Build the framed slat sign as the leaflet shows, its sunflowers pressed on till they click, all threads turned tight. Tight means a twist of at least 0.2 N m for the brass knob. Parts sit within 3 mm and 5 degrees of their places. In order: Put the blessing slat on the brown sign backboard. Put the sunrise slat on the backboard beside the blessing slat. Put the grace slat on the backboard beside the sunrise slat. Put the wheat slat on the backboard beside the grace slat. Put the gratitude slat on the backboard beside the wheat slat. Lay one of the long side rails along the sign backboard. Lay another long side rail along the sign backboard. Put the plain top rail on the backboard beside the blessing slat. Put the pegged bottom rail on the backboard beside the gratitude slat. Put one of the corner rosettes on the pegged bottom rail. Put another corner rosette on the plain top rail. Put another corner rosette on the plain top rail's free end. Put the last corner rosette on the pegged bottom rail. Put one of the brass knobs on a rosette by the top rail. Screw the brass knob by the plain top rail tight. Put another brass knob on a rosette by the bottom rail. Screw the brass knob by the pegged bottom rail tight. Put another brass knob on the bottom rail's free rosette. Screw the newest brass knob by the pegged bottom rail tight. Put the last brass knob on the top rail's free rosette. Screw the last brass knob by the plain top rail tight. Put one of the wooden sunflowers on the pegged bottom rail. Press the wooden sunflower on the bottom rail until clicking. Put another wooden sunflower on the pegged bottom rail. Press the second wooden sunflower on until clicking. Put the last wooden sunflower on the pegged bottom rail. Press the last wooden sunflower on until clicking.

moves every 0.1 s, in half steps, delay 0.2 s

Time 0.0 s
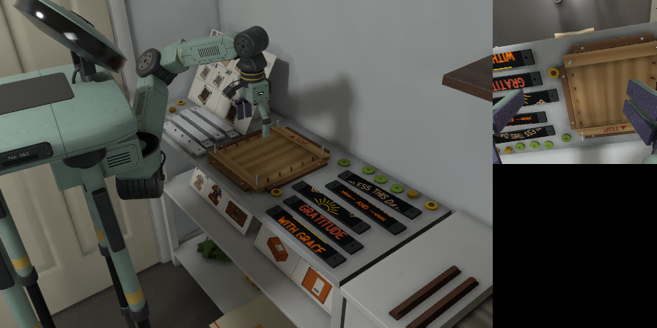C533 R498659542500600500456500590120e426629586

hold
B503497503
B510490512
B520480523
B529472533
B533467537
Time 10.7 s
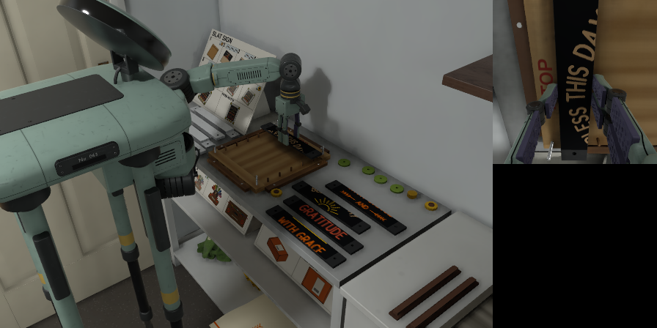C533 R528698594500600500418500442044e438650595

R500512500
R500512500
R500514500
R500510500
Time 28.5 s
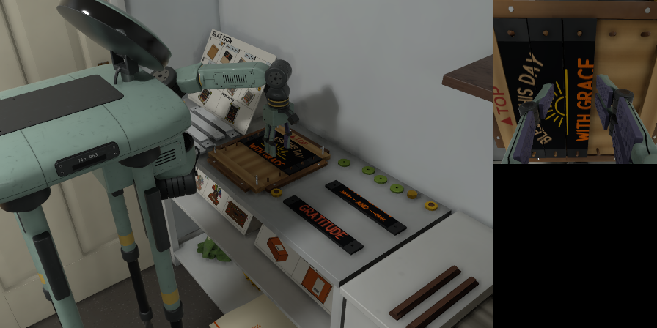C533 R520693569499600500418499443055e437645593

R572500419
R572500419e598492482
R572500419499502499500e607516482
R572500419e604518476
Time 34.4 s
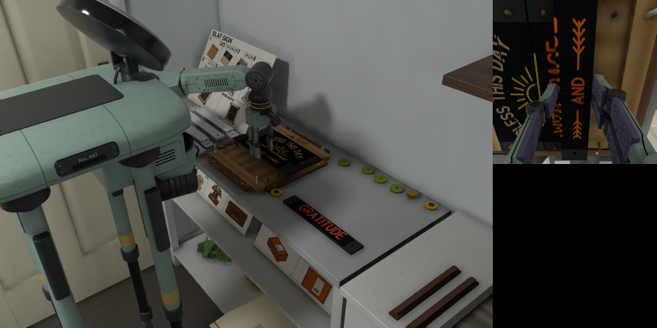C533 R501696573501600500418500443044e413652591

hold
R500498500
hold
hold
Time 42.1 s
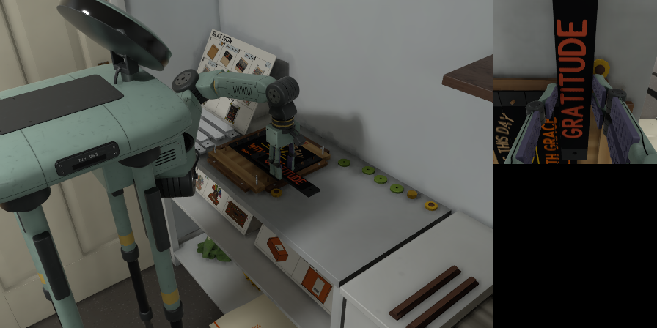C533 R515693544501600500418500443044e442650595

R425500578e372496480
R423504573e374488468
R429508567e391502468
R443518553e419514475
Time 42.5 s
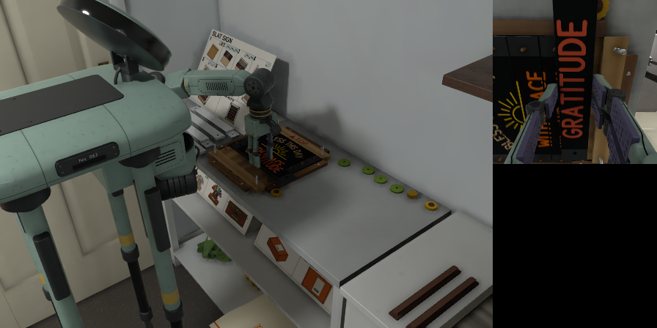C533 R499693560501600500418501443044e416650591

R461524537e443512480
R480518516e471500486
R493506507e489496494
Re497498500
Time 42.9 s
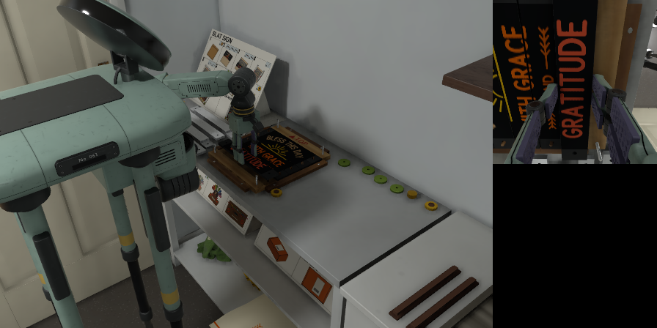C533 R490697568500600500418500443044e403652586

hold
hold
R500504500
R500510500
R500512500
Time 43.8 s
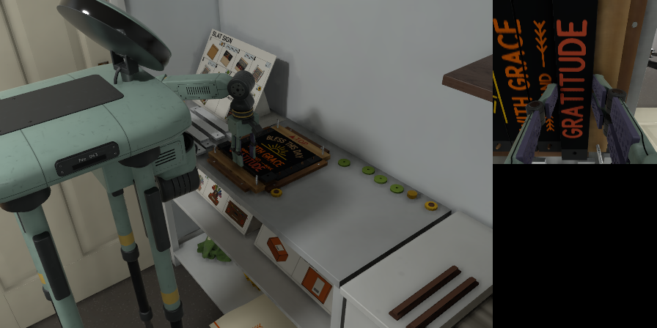C533 R490700568500600500418500443044e402653586

hold
R500502500
hold
hold
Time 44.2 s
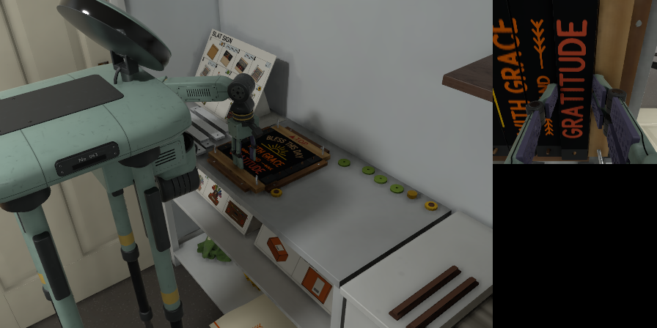C533 R490701568500600500418500443044e402654587

R500502500500500500510
R500502500500500500508
hold
hold
R499496501
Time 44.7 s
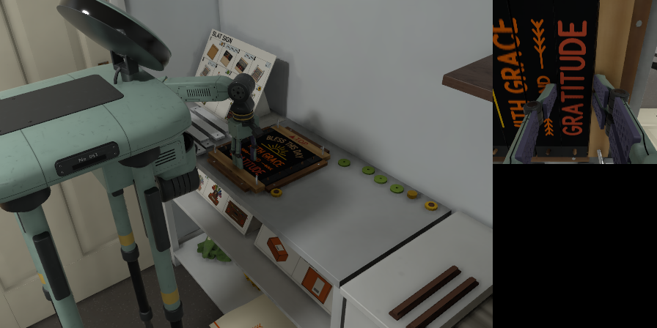C533 R490701568500600500418500443052e402654587

R495478510
R489462527500500500489
R480462557e467476476
R470472585e456474467
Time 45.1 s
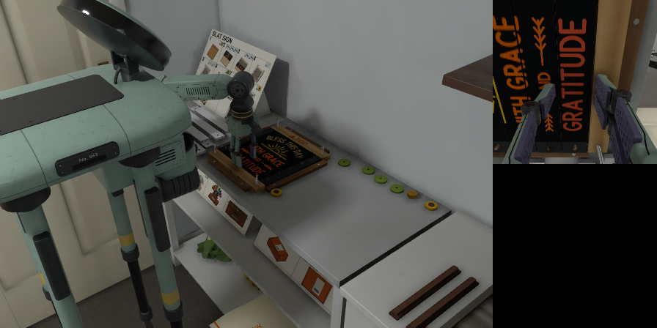C533 R489698570500600500418500443049e401653586

R464484599e460492475
R464494602e471506484
R463500604e474488478
R461500605e479486481
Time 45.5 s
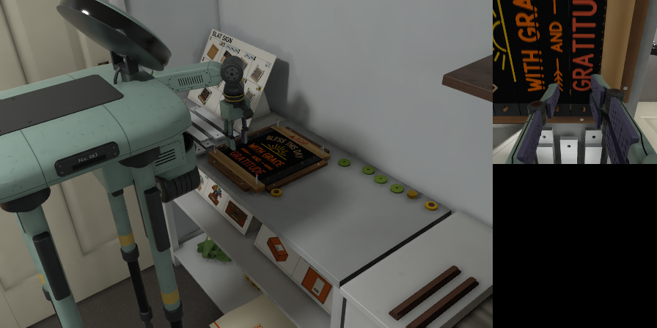C533 R482693589500600499418500443041e394651581

R463498604e488500493
R463500606e496512501
R464502602
R464502602
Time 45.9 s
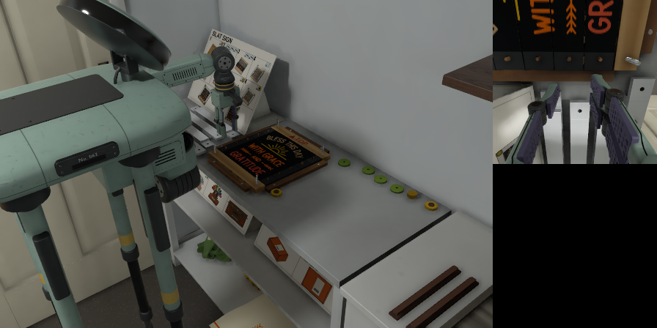C533 R473693610500600499418500443041e391650578

R464502605
R464504605
R466506598
R469512590
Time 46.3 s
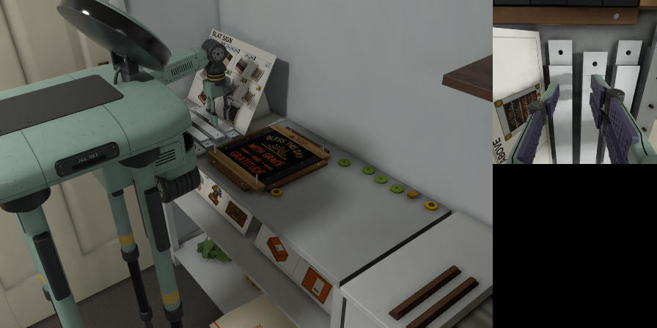C533 R465694631500600499418500443041e393653581

R476518571
R483524552
R492516527
hold
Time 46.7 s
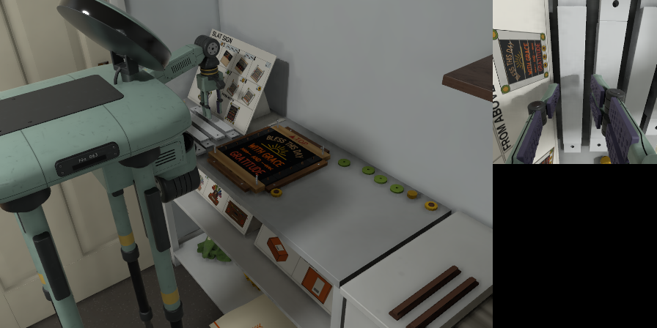C533 R459697646500600499418500443041e397655584

R501500501
hold
R501504501
R503518500
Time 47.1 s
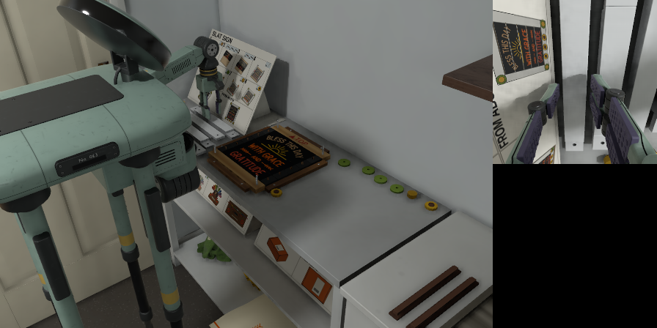C533 R459698647500600500418500443041e397655584

R503532500
R501534501
R501524501
hold
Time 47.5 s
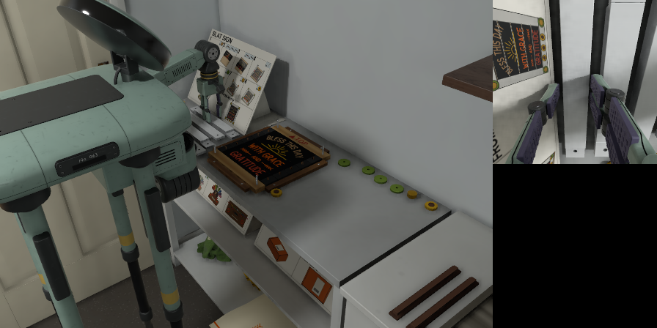C533 R459703648500600500418500443041e397658585

R500504500
R500502500500500500490
hold
hold
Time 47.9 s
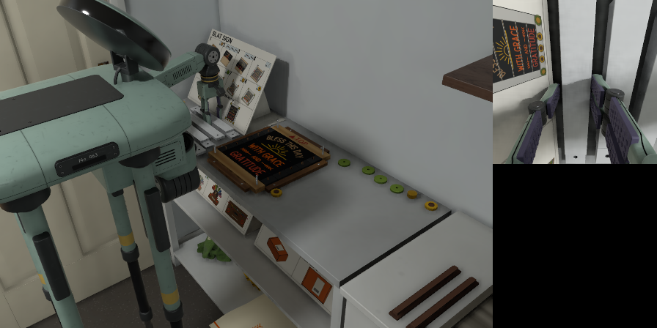C533 R459704648500600500418500443039e397659585

hold
R500502500500500500492
hold
hold
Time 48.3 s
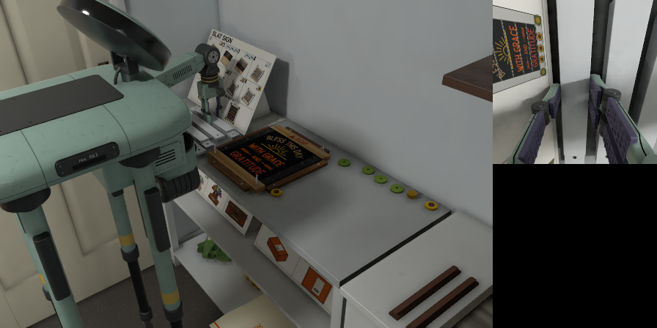C533 R459704648500600500418500443035e397659585

hold
R500476500
R500450497
R500422486
R500414467
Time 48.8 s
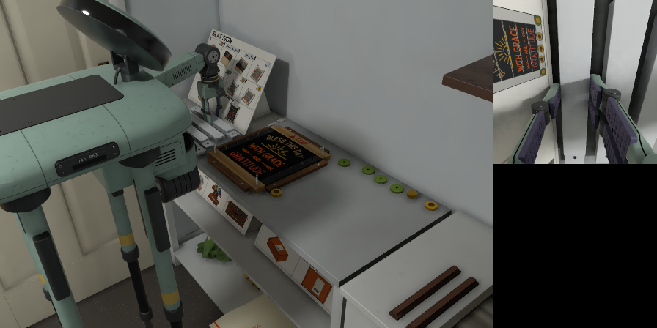C533 R459701648500600500418500443035e397656584

R496438435
R494468406
R495492401
R496496414497502500500
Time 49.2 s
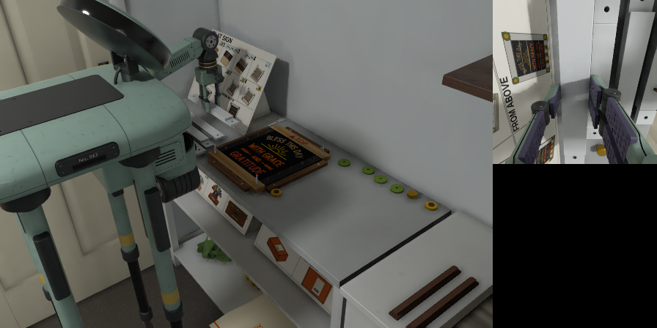C533 R459687638500600501418500443035e392650579

R496500435497514500500e470478468
R497500453497530500500e480474472
R497500462497538500500e484490482
R498502466497540500500e486508491
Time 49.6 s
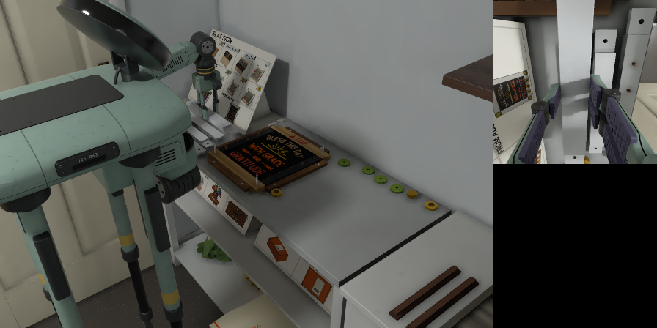C533 R459686622500600501414500448035e385646572

R498502466499540499500
R500500465500540500500
R497498465500538500500e488502490
R498498466500540500500e486482480
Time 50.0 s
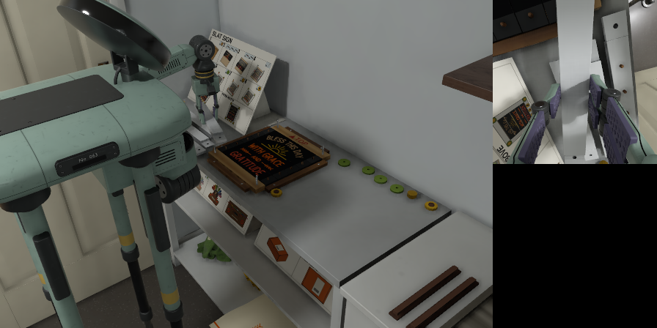C533 R459687615500600500403500475035e382649570

R498500466500540500500e486482480
R497500465499538501500e489500488
R500500465497540500500e490512495
R500500465499540499500e490514495
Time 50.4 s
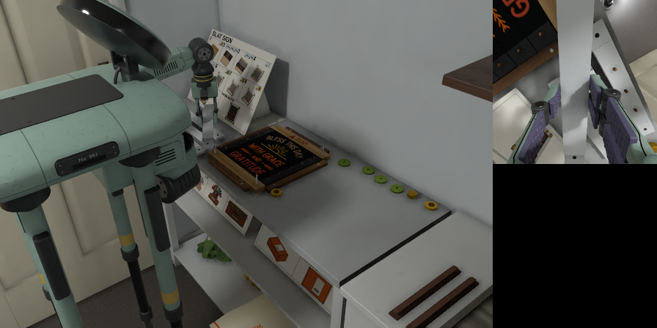C533 R458687608500600501400500502035e380647567

R501500466500538500500e491488484
R503500465500540500500e495480483
R508498465500540500500e496494493
R512498466500540500500e500510506
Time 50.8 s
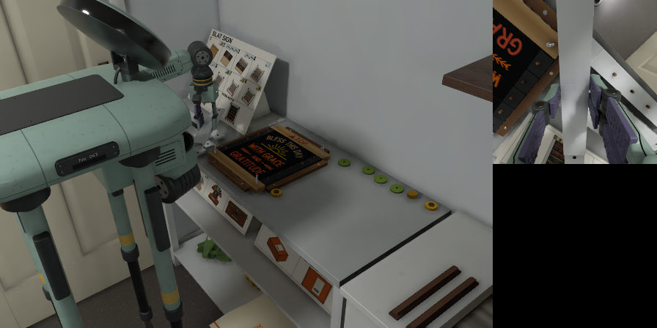C533 R458687600500600500405500530035e378646564

R518500472499540501500e508510514
R525500480499538501500
R532500487499538499500
R533500494499538499500
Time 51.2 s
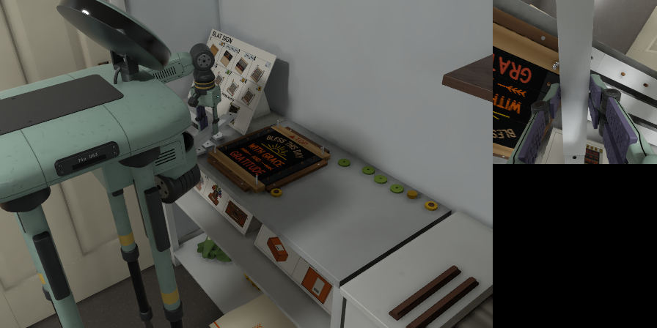C533 R462687594500600500417500556035e379648567

R534500501500538500500
R537500507500536500500
R548500518500526500500
R560500529e554488537
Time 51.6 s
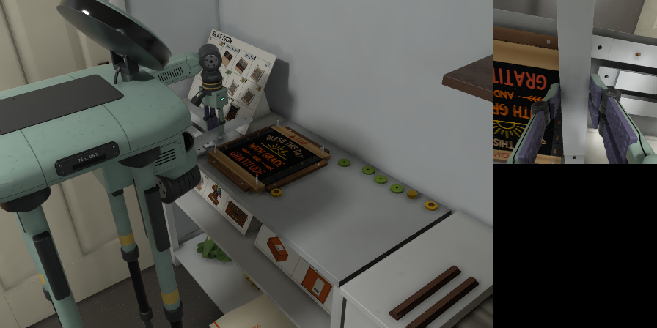C533 R468687593500600500436500577035e385650573

R577500538e569482542
R588502544501500499500e579484544
R579512541
R556520530
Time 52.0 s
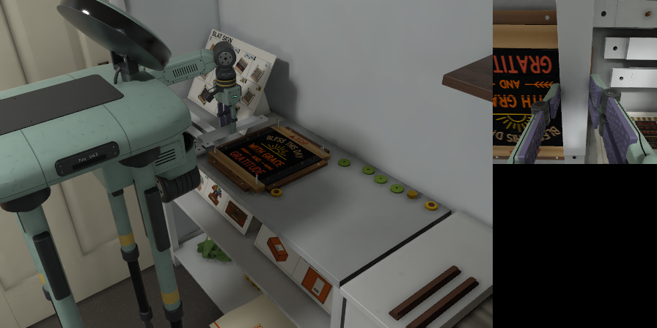C533 R482687600500600499442501582035e399647583

R529516516
hold
hold
hold
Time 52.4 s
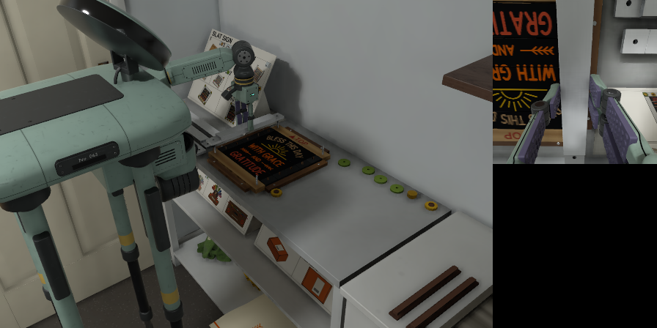C533 R492690605500600500442500582035e406648586

hold
hold
R500504500
R500508500
R500512500
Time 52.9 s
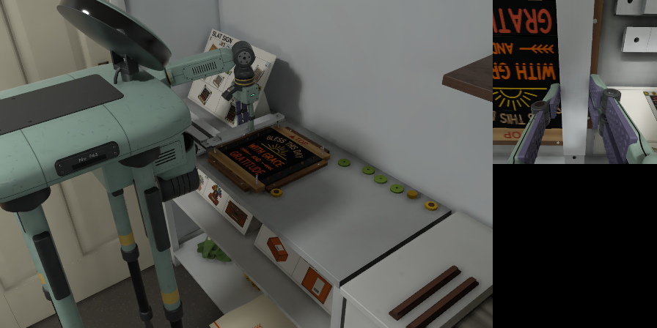C533 R492690605500600500442500582035e405648586

R500512500
R500512500
R500512500
R500510500
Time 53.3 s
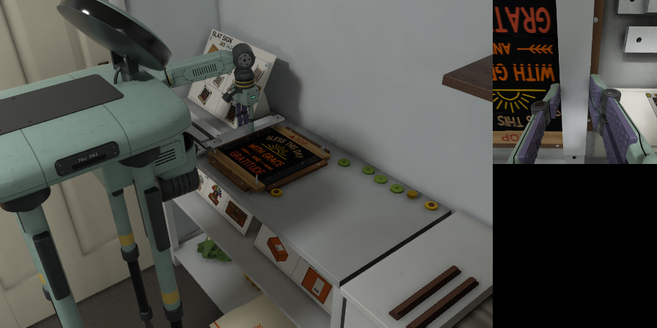C533 R492692605500600500442500582035e405650587

R500510500
R500512500
R499512501
R499512501
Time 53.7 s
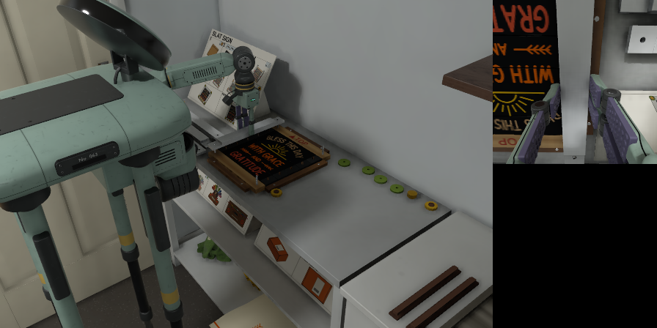C533 R492695605500600500442500582035e405651587

R499512501
R500512500
R500510500
R500510500
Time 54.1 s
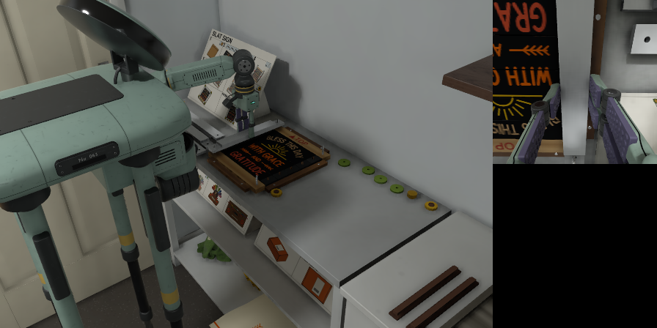C533 R492697606500600500443500582035e404652587

R500510500
R500508500
hold
hold
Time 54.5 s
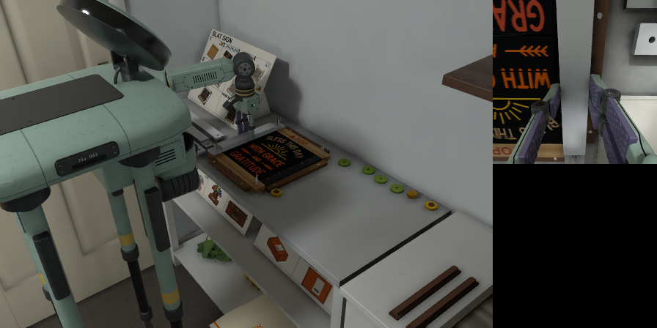C533 R492699605500600500442500582035e404653587

hold
R500500500500500500510
R500500500500500500507
hold
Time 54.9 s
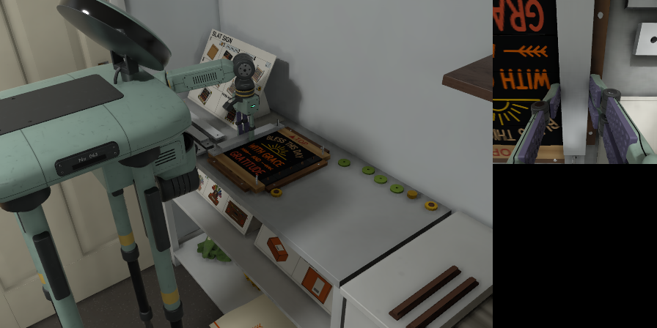C533 R492700605500600500442500582037e404653587

hold
R499490501500496500500
R494474503500490500500
R491468503500490500500
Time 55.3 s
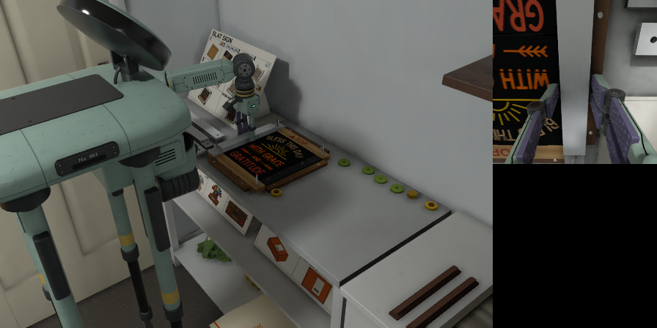C533 R492699606500600500442500581042e404653587

Re501514504
Re504540513
R499502501500498500473e508544514
R483494505500486500500e489508497
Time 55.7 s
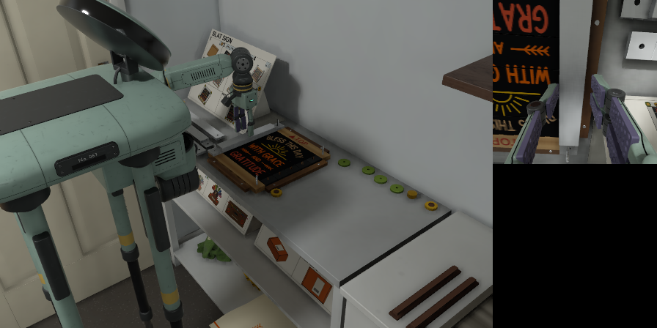C533 R490695606501600500438501579042e404655588

R466488507499472499500e467472476
R453488508499464499500e454454463
R450492511499462499500e452466463
R450496511499460499500
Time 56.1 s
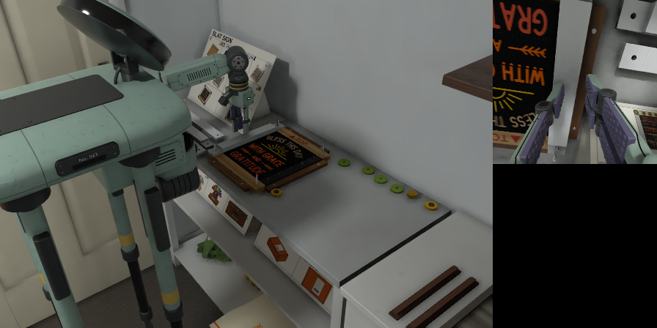C533 R484693607501600499426501567019e399652584

R450498511499460499500
R450498511499462499500
R450498511499462499500
R450498511499462499500
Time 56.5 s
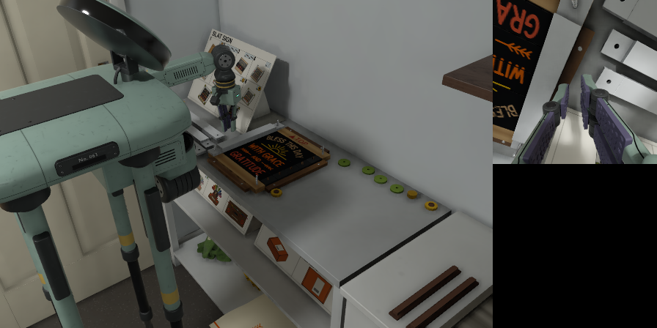C533 R474693609503600499410503544015e390650578

R450498511499462499500
R450500511499462499500
R450500511500462500500
R450500511500460500500
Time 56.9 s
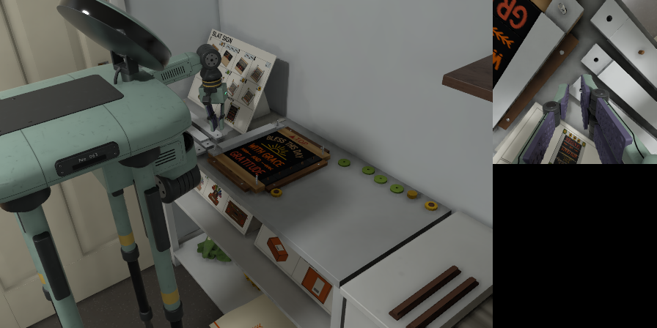C533 R464692611504600499402505518015e382650571

R450500511499460499500
R450502511499462499500
R450502511501462499500
R450502511501462499500e474490464
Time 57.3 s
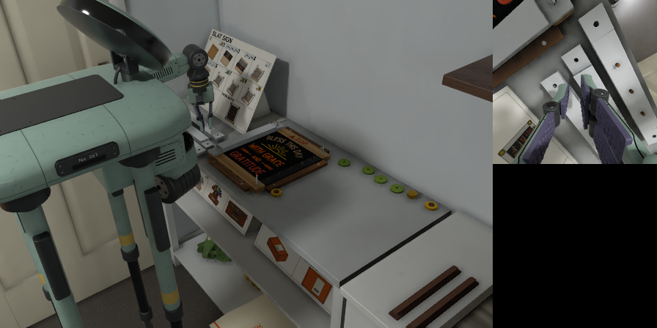C533 R454693613506600500401506491015e376650565

R450502511500462497500
R450504511499462499500
R451506513500462500500
R456510511501462499500e479516478
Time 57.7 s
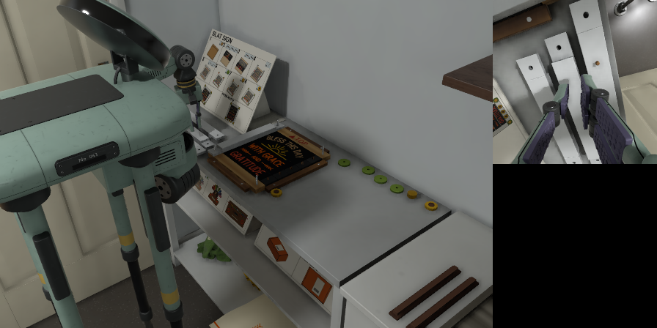C533 R443693615507600502407507464015e371649557

R460516510501464499500e478536485
R473514506500476500500e485532492
hold
hold
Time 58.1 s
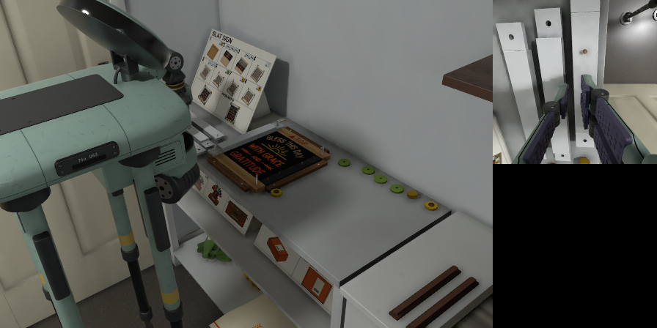C533 R435696617507600504418508443015e367654554

hold
hold
Re498518507
Re498536513
Re499546517
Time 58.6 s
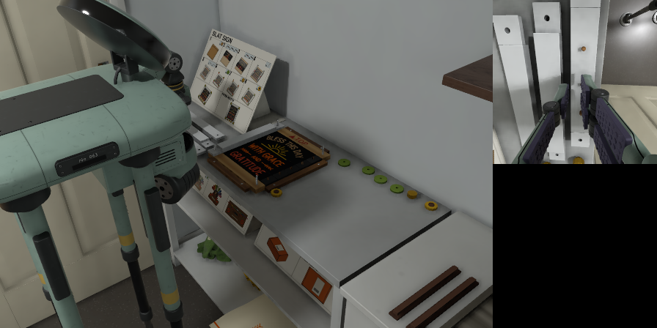C533 R435696617506600504418507443015e367655554

R500506500
R501520501e497510500
R503530500e496494493
R501528501e496494493
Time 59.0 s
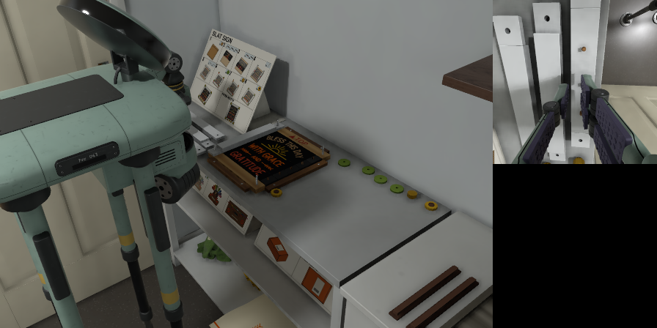C533 R435697617506600504418508443015e367661556

R500520500
R500510500
R499506499
R497506497
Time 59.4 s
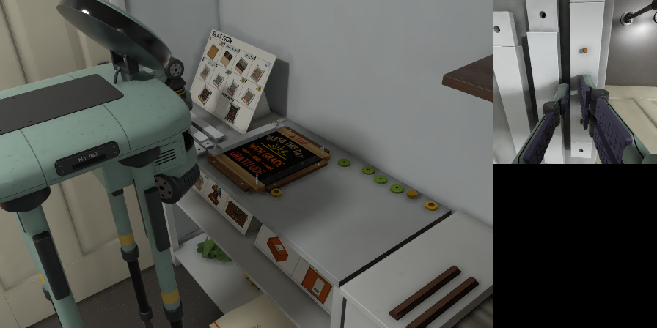C533 R435701617506600504418507443015e367660555

R493506496
R492506494e492520494
R492506494e493522496
Re496516498
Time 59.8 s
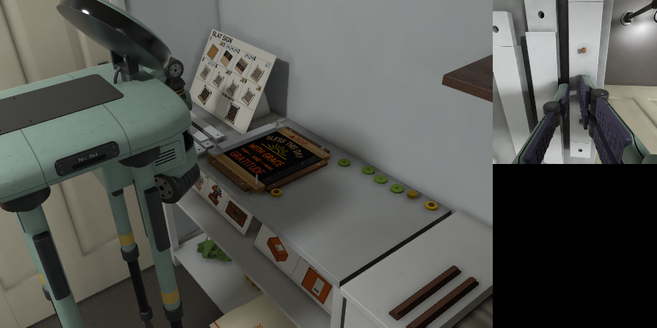C533 R435701617506600504418507443014e366661555

R497506500500500500500
hold
hold
R501486507499500501500e507472502
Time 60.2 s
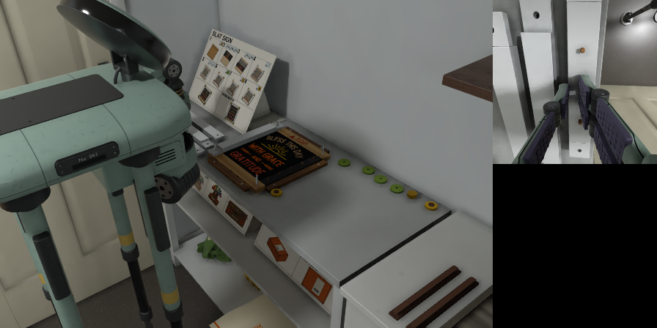C533 R434701616506600505418508443014e365663554

R504468519497500503524e518442508
R511466547497500506500e536444532
R516482570496500507500
R518502571496500507500
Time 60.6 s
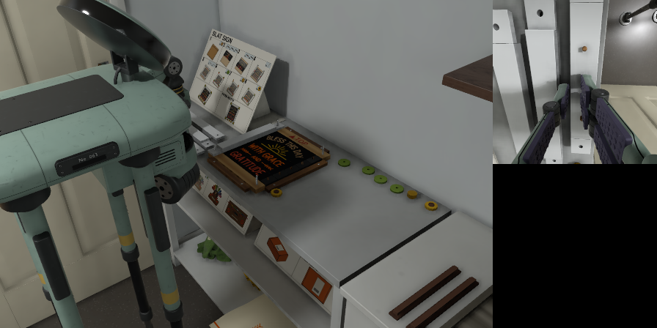C533 R434697619505600503418506443019e369655557

R512512554496500507500
R506510527
hold
hold
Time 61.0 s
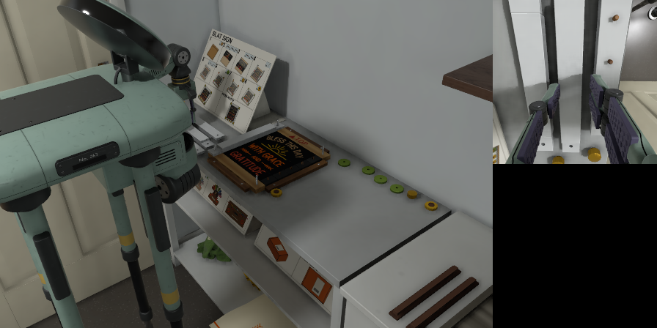C533 R437697632500600499418500443039e377653567

hold
R501516501
R503532503
R503534503
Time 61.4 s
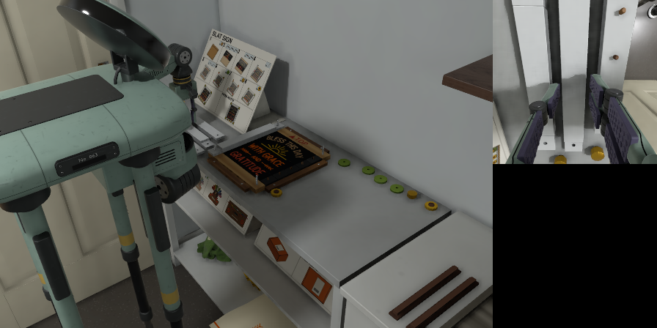C533 R437698632500600500418500443039e377654567

R501524501
R500512500
hold
hold
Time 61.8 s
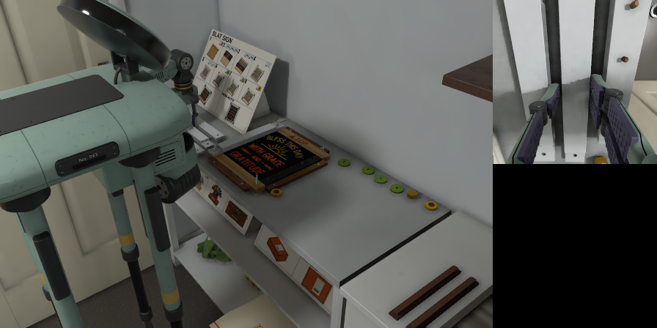C533 R437704632500600500418500443039e376657567

R500500500500500500491
hold
hold
hold
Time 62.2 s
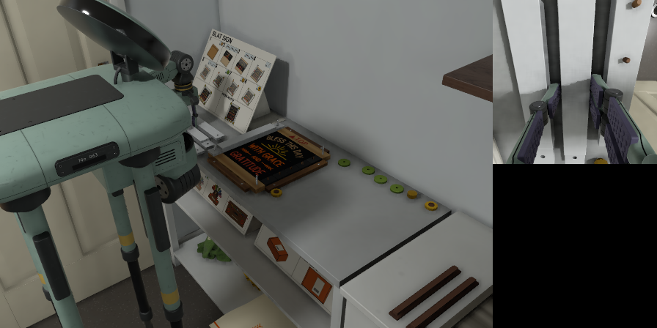C533 R437704632500600500418500443036e376657567

hold
R500500500500500500492
hold
hold
